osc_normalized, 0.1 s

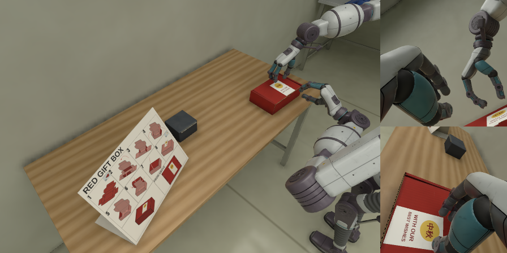R 686 -22 903, 1 3 -100, 32 95 3, 43, tips 21 27 153, 30 90 155, 6 89 154. L 500 59 949, 91 -1 -41, -41 1 -91, 15, tips 21 -40 153, 30 -76 155, 6 -76 154. Base. Camera 144 1055 1697, 54 -43 -72, -65 -76 -4

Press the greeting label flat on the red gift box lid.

[-0.002, -0.009, 0.001, 0.020, -0.016, 0.013, 0.19, 0.001, -0.022, 0.000, 0.000, 0.022, 0.000, 0.000, 0.020, 0.000, 0.000, 0.000, 0.000, 0.000, 0.000, 0.000, 0.74, 0.000, 0.000, 0.000, 0.000, 0.000, 0.000, 0.000, 0.000, 0.000, 0.000, 0.000, 0.000]
